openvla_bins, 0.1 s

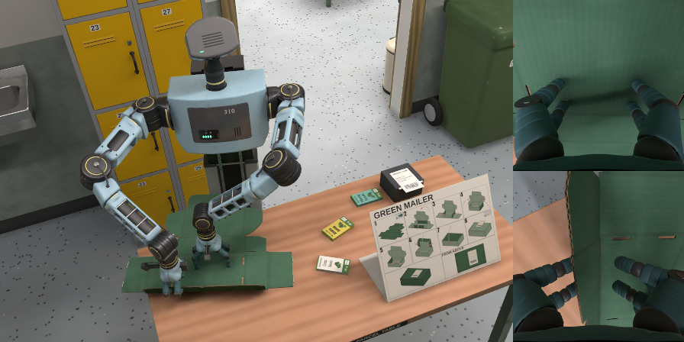R -258 372 1709, 8 69 71, 1 -72 70, 37, tips 19 -27 111, 19 26 110, -19 26 110, -19 -27 112. L -151 311 1810, 8 75 65, -100 7 3, 91, tips 19 53 131, 19 -54 131, -19 -54 131, -19 53 131. Base. Camera 2223, -8 -75 -65

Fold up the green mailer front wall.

128 122 135 125 129 127 83 128 128 128 128 128 128 128 128 128 128 128 128 128 128 128 128 128 128 201 128 128 128 128 128 128 128 129 129 128 128 128 128 128 128
